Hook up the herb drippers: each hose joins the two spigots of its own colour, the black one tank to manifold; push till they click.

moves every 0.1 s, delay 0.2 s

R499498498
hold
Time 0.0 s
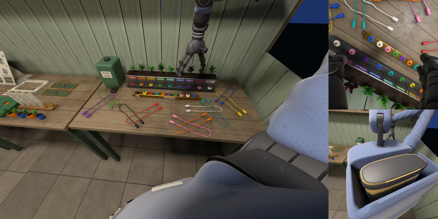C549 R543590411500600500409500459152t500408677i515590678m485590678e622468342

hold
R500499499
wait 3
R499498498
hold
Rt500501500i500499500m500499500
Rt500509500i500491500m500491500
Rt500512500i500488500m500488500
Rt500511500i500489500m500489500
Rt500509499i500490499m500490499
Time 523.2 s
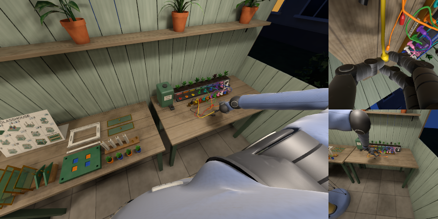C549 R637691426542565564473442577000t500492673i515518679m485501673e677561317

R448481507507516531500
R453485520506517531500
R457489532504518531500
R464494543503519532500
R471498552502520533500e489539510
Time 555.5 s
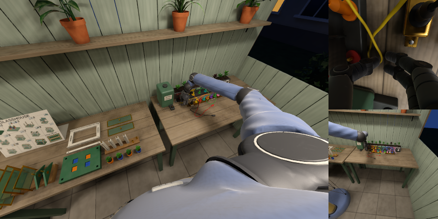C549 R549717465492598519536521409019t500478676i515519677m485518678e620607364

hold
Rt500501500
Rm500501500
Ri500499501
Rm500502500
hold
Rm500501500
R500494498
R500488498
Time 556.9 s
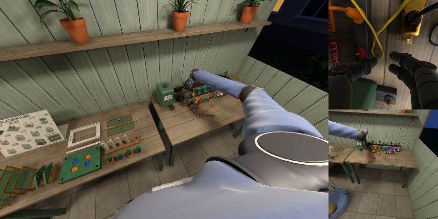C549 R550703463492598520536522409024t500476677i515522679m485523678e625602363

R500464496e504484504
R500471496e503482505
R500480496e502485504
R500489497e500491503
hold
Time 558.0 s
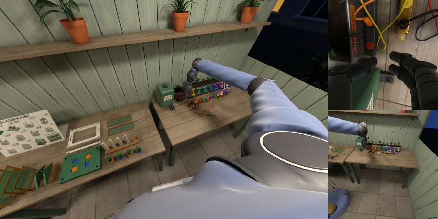C549 R551686462492598519537521409024t500476677i515522679m485523678e630591364

R528497496501514500500
R533497496502525499500
R534497496505536499500
R534498495507543500500
R533498495509545501500
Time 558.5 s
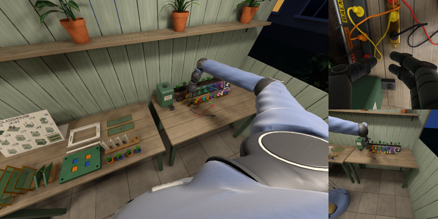C549 R565685461498597523509523403025t500475677i515523679m485523678e637590359

R532497496511546502500
R532497496513545502500
R533497496515544503500
R532498495517543505500
R533498495519542506500
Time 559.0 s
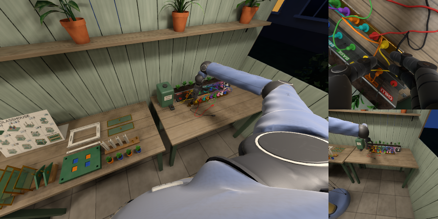C549 R584684460520592535433538436025t500475677i515523679m485523678e644590353

R533498496520542506500
R532499496522541507500
R531501496524539508500e506504492
R531504495526537508500e507505491
R532507495528537509500e506509490
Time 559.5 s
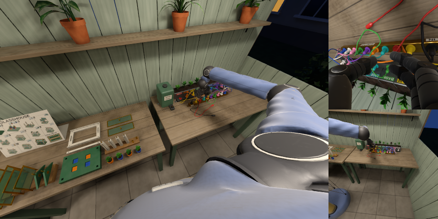C549 R603684459540581544408535519025t500475677i515523679m485523678e649592348

R530512496529535510500e504513489
R528516496531533510500e502515489
R525521495530530510500
R522525496526524509500
R519526496519516506500
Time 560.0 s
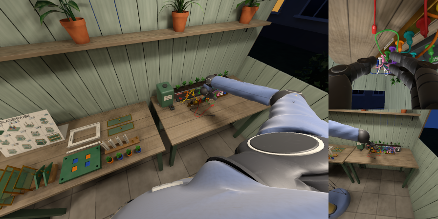C549 R621691458558565550442489581025t500475677i515523679m485523678e651599342

R516526496510507503500
R511522497504502501500
R507515497501500500500
R503508498
hold
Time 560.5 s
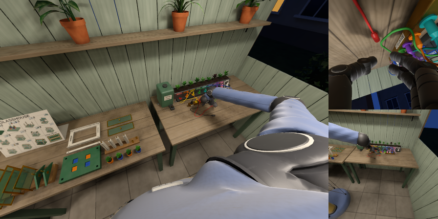C549 R630705457564557551462466586025t500475677i515523679m485523678e652602339

hold
R499498498
hold
hold
R499501498
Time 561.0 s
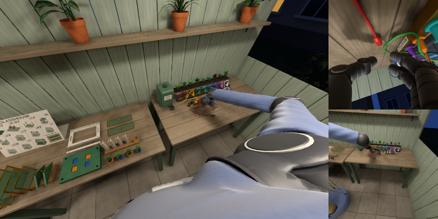C549 R631707457563558552461466586025t500475677i515523679m485523678e652602339

R499506498
R499512499
R498517499500499500500
R498517498e493503506
R499515498t500501500i500498500m500499500
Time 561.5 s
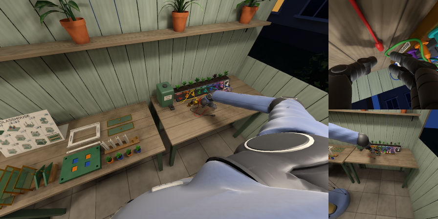C549 R631713457563558552461466586025t500475677i515523679m485523678e651603340

R498509499
R499505498
R499505498t500504500i500493499m500495500
hold
Rt500503501m500495500
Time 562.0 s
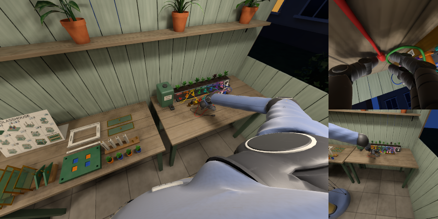C549 R631717458564557552460467585020t500479676i515521679m485522678e649605342

R498503500t500497501i500494500m500495500
Rm500495500
Ri500493499m500495500
Ri500497499m500495500
Rm500495500
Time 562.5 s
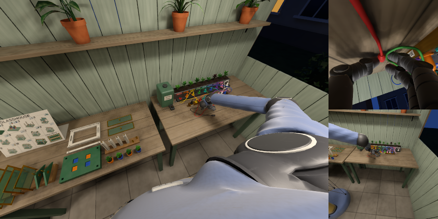C549 R631717458564557552460467586013t500480676i515517679m485514678e649605342

Rm500495500
Rm500495500
Rm500495500
Rm500494500
Rt500504499i500492497m500496498
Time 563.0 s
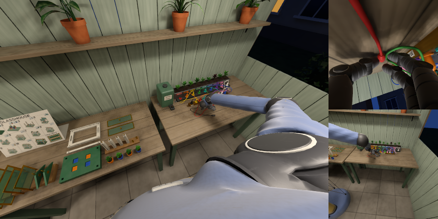C549 R631717458564557552460467586010t500480675i515518679m485507678e649605342

Rt500515494i500483493m500488493
Rt500525488i500475489m500482489
Rt500527487i500473488m500483490
Rt500521490i500476490m500491495
Rt500516493i500479492m500495498
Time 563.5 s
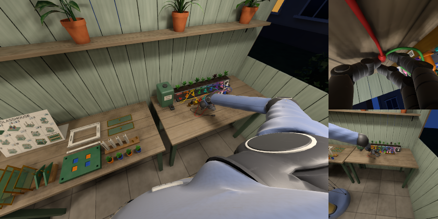C549 R631718458563557552461466585000t500485674i515517678m485495673e649604341

Rt500513495i500481493m500497499
Rt500509496i500484494m500499500
Rt500506498i500487496m500502501
Rt500503499i500490497m500504502
R497502498t500500501i500492498m500506503
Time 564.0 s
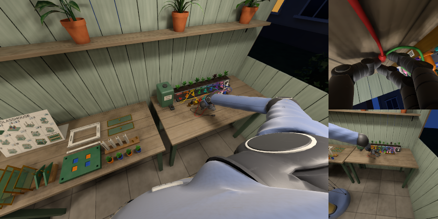C549 R631718458563557552461465585000t500484674i515517679m485496674e650604341

R497502497
Rt500501500
R497503497t500503499i500490497m500499500
Rt500504499
R497502496i500489496m500498499
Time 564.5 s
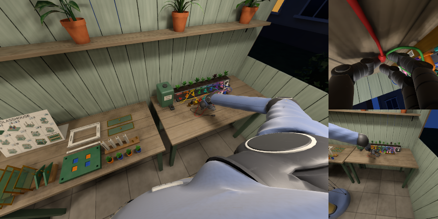C549 R631718458563557552460466585004t500483675i515518679m485502677e649604341

R497501496t500505498i500488496m500498499
R497499497t500506498i500487496m500498499
R498495498t500504499i500488497m500499500
R499490498t500501500i500490497m500502501
R499488498t500502499m500502501
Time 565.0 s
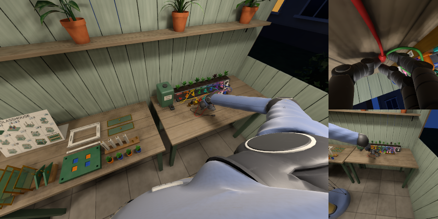C549 R630717457563557552460466585002t500483676i515517680m485499676e650604341

R499488498m500501501
R499491498t500503499i500495498
Rt500502500i500497499m500499500
Rt500499502i500499501m500502501
R499498499t500501502i500498501
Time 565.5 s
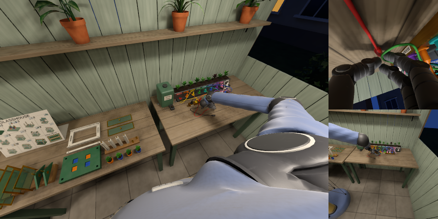C549 R630713456563558552460466585000t500486675i515509677m485501677e651603340

Rt500502501i500497501
Rt500504500i500495500
R499500498t500505500i500495500
Rt500505500i500495500
Rt500506499
R500498499t500507499
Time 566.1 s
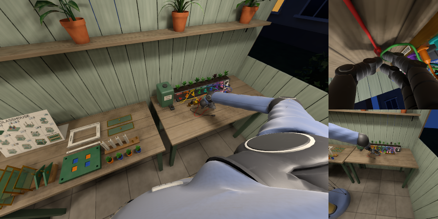C549 R630714456563558552460466585000t500488677i515507679m485503678e651603340

Rt500507499
Rt500508496i500490496m500494498
Rt500519490i500481491m500485493
Rt500529482i500473485m500477487
Rt500530481i500473484m500477487
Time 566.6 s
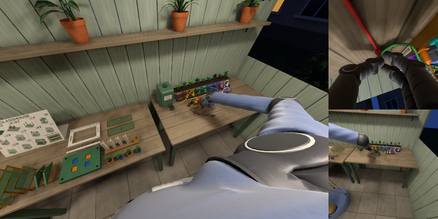C549 R630714457563558552460466585000t500491677i515506680m485502678e651603340

Rt500529482i500473485
Rt500528483
R499498498
hold
hold
hold
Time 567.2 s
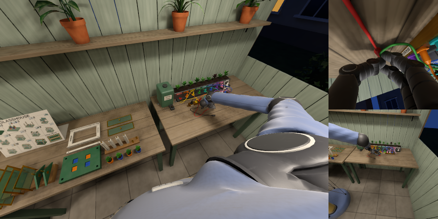C549 R630714456563558552460466585000t500494675i515505679m485501677e651603340

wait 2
Rt500523486i500478487m500483490
Rt500507494i500494494m500498496
Rt500488500i500512498m500516500
Rt500481501i500518499m500521501
Rt500478503i500521501
Rt500488502i500513501
Rt500496501i500504501m500505501
Rt500501500
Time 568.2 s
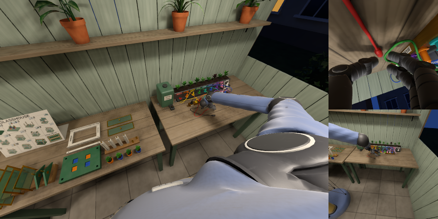C549 R630714456563558552460466585026t500474676i515524678m485521678e651603340

Ri500499500
R499497499
hold
hold
R499496498
R499492498
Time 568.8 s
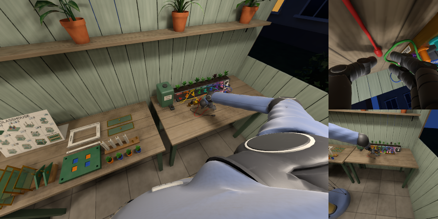C549 R630713457563558552460466585026t500475676i515523678m485523678e651603340

R500487497
R500482495
R499483494
R499488494
R499493496
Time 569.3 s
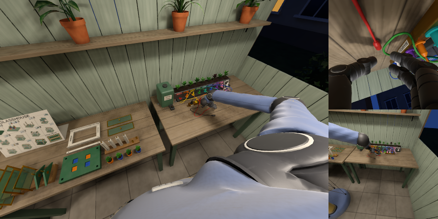C549 R630707455563558552460466585026t500475676i515523678m485523678e653601338

hold
hold
R497499498t500503500i500498500m500498500
R494501495t500503499i500497499m500497499
R490505492500501500500t500502500i500498500m500498500
